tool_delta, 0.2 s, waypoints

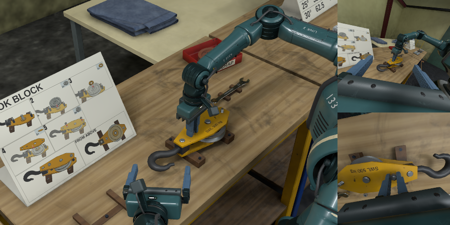R 72 911 1032, -1 100 1, -63 0 -77, 16. L -19 735 692, 13 7 99, 99 -7 -12, 110. Base. Camera 996, 0 63 78, 100 0 0

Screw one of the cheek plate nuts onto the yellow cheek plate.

R500499500499500607484 L500500500 B500500500
